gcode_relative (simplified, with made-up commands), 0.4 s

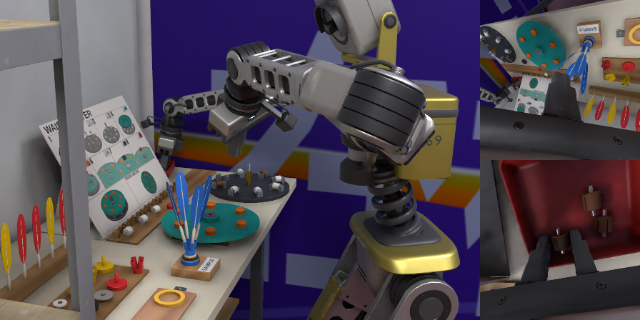R 458 -655 19, 20 -4 -98, -17 -99 0, 27. L 310 99 291, 6 -57 -82, 77 55 -33, 0. Base. Camera 416 1164 582, -10 -95 -28, -99 11 1

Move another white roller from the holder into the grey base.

T1 G91 G1 X-4.1 Y5.0 Z43.8 A0.3 B0.2 C-0.3 S27.3
